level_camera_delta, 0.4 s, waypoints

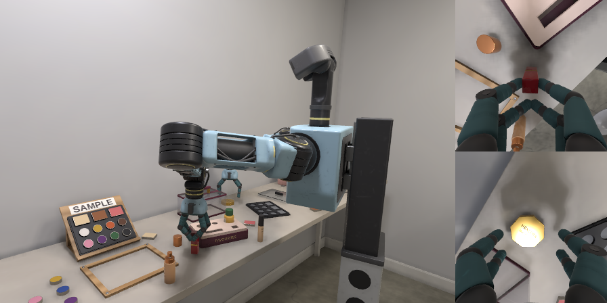R 22 440 1432, 0 100 0, 100 0 -8, 83, tips 19 -50 131, 19 50 131, -19 50 131, -19 -50 131. L -98 418 882, 0 100 0, 99 0 -16, 17, tips 19 15 130, 19 -18 131, -19 -5 127, -19 6 127. Base. Camera 497, 0 15 99, 100 -3 0

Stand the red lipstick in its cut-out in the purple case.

R500500500500500500501i500500500m500500501r500500501 L535441535500483500485t500484493i500527487m500513493r500487493 B500500500
